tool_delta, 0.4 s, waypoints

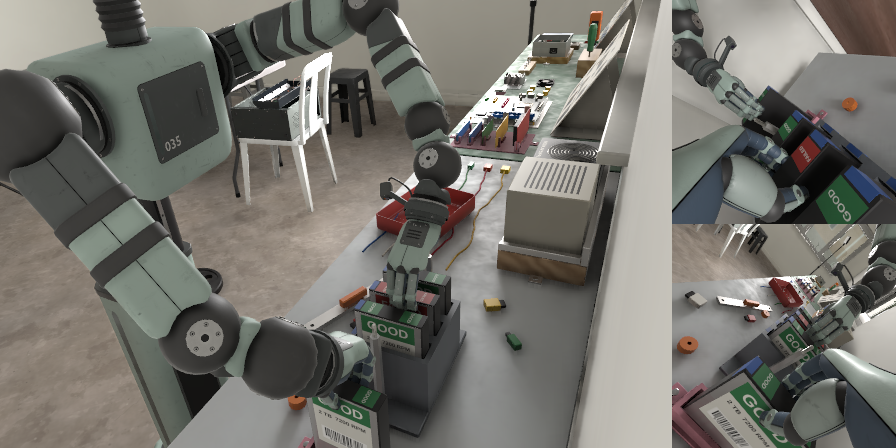R -47 494 436, 3 100 8, 48 -8 88, 20, tips 11 23 104, 13 56 104, 2 56 105, -10 56 102. L 51 495 609, -5 100 -6, 48 8 87, 21, tips 12 -23 104, 16 -56 105, 4 -57 105, -11 -57 102. Base. Camera 650, -5 51 86, 99 11 0

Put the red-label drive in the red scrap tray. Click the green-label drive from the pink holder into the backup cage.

R501505452500500501485t507540479i505476490m501489496r501493498 L501498472500499500485t505462479i501524490m500512496r501507498 B500500500
